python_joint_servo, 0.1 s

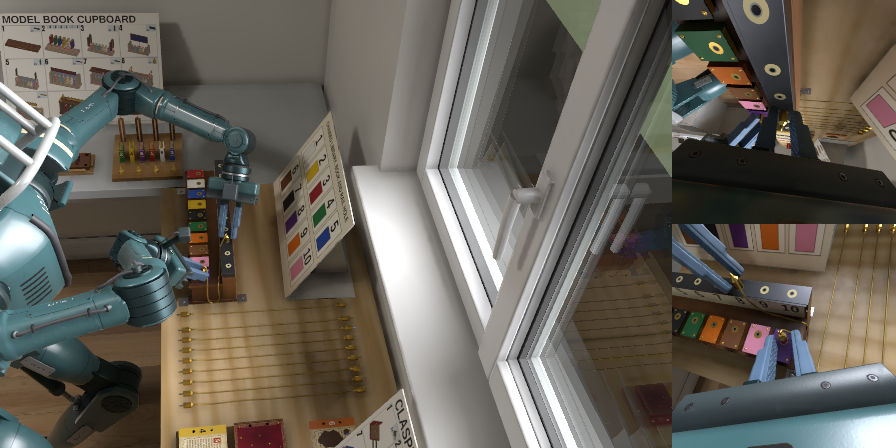R joints 103 -13 -116 107 -137 62 -72, 371 184 89, 58 41 -71, 56 -83 -1, 20. L joints 77 73 -85 97 125 -74 -82, 423 287 112, -7 -64 -77, 99 -12 1, 17. Torso joints 295. Base. Camera 576 -943 1349, 5 72 -69, 100 1 8
right.servo_j([1.797, -0.224, -2.021, 1.861, -2.391, 1.086, -1.257])
right.gripper.move(0.020)
left.servo_j([1.350, 1.276, -1.483, 1.686, 2.183, -1.293, -1.425])
left.gripper.move(0.017)
torso.move(0.295)
base.move(0.000, 0.000, 0.000)

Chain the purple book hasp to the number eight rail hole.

right.servo_j([1.806, -0.219, -2.013, 1.876, -2.382, 1.094, -1.256])
right.gripper.move(0.017)
left.servo_j([1.356, 1.281, -1.478, 1.684, 2.184, -1.306, -1.424])
left.gripper.move(0.025)
